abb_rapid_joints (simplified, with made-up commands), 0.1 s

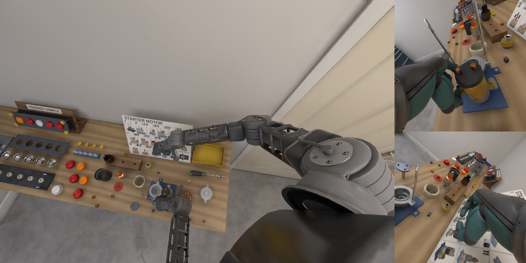R joints 29 30 -63 77 40 -33 4, 519 -109 172, 0 1 -100, 77 63 0, 5, tips 18 32 106, 18 62 108, 6 43 74, -10 40 66. L joints -3 3 -49 69 -42 -67 116, 352 55 67, 12 -11 -99, -68 -73 0, 0, tips 12 -38 106, 24 -55 109, 7 -44 69, -10 -42 62. Torso joints 744. Base. Camera 200 -46 1027, 28 -32 -90, -75 -66 0
T_ROB_R: MoveAbsJ [28.9,30.4,-62.6,76.8,39.9,-33.1,4.4], v10, fine, tool0;
T_ROB_R: g_MoveTo 5.0;
T_ROB_R: Set_thumb [17.6,32.5,106.5];
T_ROB_R: Set_index [18.2,61.7,108.1];
T_ROB_R: Set_middle [6.2,43.2,74.0];
T_ROB_R: Set_ring [-10.0,40.1,65.7];
T_ROB_L: MoveAbsJ [-2.6,2.6,-48.6,68.9,-41.9,-67.3,116.3], v10, fine, tool0;
T_ROB_L: g_MoveTo 0.0;
T_ROB_L: Set_thumb [12.1,-37.5,105.7];
T_ROB_L: Set_index [24.4,-55.2,108.9];
T_ROB_L: Set_middle [6.7,-44.1,69.3];
T_ROB_L: Set_ring [-10.0,-41.5,62.2];
Set_torso [744.3];
Set_base [0.0,0.0,0.0];

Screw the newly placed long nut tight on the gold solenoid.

T_ROB_R: g_MoveTo 5.3;
T_ROB_R: Set_thumb [17.6,32.2,106.6];
T_ROB_R: Set_index [18.1,61.8,108.1];
T_ROB_R: Set_middle [6.1,43.3,73.6];
T_ROB_R: Set_ring [-9.9,40.1,65.8];
T_ROB_L: MoveAbsJ [-2.6,2.5,-48.6,68.7,-41.9,-67.3,116.4], v20, fine, tool0;
T_ROB_L: Set_thumb [7.1,-35.5,105.7];
T_ROB_L: Set_index [28.3,-57.2,107.9];
T_ROB_L: Set_middle [6.7,-44.2,68.6];
T_ROB_L: Set_ring [-10.0,-41.5,62.3];
Set_base [0.0,-0.1,0.0];
